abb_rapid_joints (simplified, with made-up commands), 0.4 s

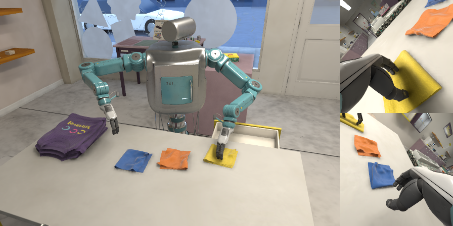R joints 64 82 -61 117 77 -50 12, 471 -351 937, 0 0 -100, 91 41 0, 40, tips 15 19 124, 22 74 125, 4 74 125. L joints 57 45 -62 96 48 -53 23, 562 203 817, 1 -1 -100, -90 43 -1, 60, tips 15 -9 124, 22 -84 126, 4 -85 126. Torso joints 278. Base. Camera 1570 -64 1618, -88 1 -48, 3 100 -4
T_ROB_R: MoveAbsJ [63.8,82.5,-61.2,116.7,76.6,-50.3,11.9], v10, fine, tool0;
T_ROB_R: g_MoveTo 39.8;
T_ROB_R: Set_thumb [15.4,19.4,123.9];
T_ROB_R: Set_index [21.6,74.4,125.1];
T_ROB_R: Set_middle [3.9,74.1,125.3];
T_ROB_L: MoveAbsJ [56.7,45.1,-62.1,95.7,47.8,-53.4,23.3], v10, fine, tool0;
T_ROB_L: g_MoveTo 60.3;
T_ROB_L: Set_thumb [14.6,-9.1,124.5];
T_ROB_L: Set_index [21.6,-84.3,125.6];
T_ROB_L: Set_middle [3.6,-84.5,125.9];
Set_torso [277.9];
Set_base [0.0,0.0,0.0];

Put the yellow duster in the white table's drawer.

T_ROB_R: MoveAbsJ [63.8,82.5,-61.1,116.7,76.6,-50.4,11.9], v10, fine, tool0;
T_ROB_R: g_MoveTo 40.0;
T_ROB_R: Set_thumb [15.6,19.1,123.9];
T_ROB_R: Set_index [21.5,74.1,125.1];
T_ROB_R: Set_middle [3.9,73.3,125.2];
T_ROB_L: MoveAbsJ [53.4,49.7,-61.2,102.0,44.9,-54.1,28.1], v80, fine, tool0;
T_ROB_L: g_MoveTo 60.8;
T_ROB_L: Set_thumb [15.5,-8.3,124.5];
T_ROB_L: Set_index [20.6,-84.3,125.6];
T_ROB_L: Set_middle [3.5,-83.6,126.1];
